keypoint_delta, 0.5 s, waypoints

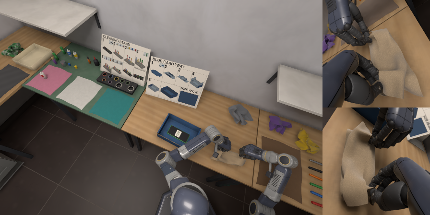R 565 946 212, 1 100 4, -78 -2 63, 0, tips 16 46 122, 23 58 126, 4 54 125, -12 50 121, -27 52 109. L 422 947 254, 1 100 3, -99 1 16, 0, tips 16 -44 121, 21 -58 124, 4 -58 125, -12 -54 122, -28 -56 109. Base. Camera 1004, 4 86 50, 100 -5 0

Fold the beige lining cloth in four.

R489441472521493551522490552t502515493i498486494m501495498r500501500l500500500 L490440482523493552523490553t502486494i499512496m500505498r500500500l500500500 B500500500
